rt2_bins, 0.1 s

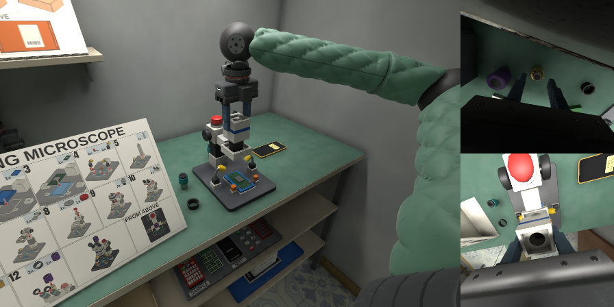R 612 -404 1038, -1 0 -100, 1 -100 0, 56. L 980 182 891, 0 0 -100, 9 -100 0, 43. Base. Camera 137 -54 1296, 70 -49 -52, -57 -82 0

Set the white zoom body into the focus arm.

0 128 128 122 128 128 128 145 128 128 128 128 128 128 155 128 128 128
